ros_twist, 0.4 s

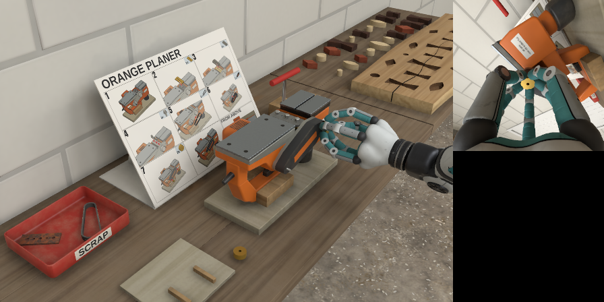R 649 -471 153, 100 -1 0, 1 100 8, 19, tips 0 -19 146, 15 -9 146, 14 9 146, -8 15 146, -18 -3 146. Base. Camera 237 390 698, 53 -65 -54, -78 -63 0

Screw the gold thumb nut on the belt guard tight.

twist: {linear: {x: 0.000, y: 0.000, z: 0.000}, angular: {x: 0.00, y: 0.00, z: 0.00}}
gripper: {position: 0.025}
thumb: {thumb_x: 0.000, thumb_y: -0.028, thumb_z: 0.007}
index: {index_x: 0.029, index_y: -0.020, index_z: 0.010}
middle: {middle_x: 0.029, middle_y: 0.022, middle_z: 0.011}
ring: {ring_x: -0.015, ring_y: 0.034, ring_z: 0.012}
little: {little_x: -0.040, little_y: 0.000, little_z: 0.012}
cmd_vel: {linear: {x: 0.000, y: 0.000}, angular: {z: 0.000}}
